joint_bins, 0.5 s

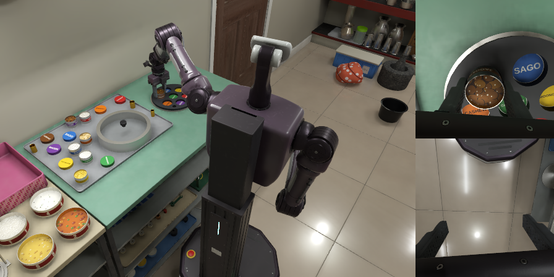R joints -10 -5 -16 118 -22 -111 35, 364 -89 731, 0 0 -100, 0 100 0, 110. L joints -33 131 -34 78 -19 45 8, 364 671 840, 0 0 -100, 98 -21 0, 51. Torso joints 633. Base. Camera -797 -281 1851, 65 36 -67, 51 -86 3

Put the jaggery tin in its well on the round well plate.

128 128 128 128 128 128 128 255 124 126 130 126 128 128 128 154 128 128 128 128
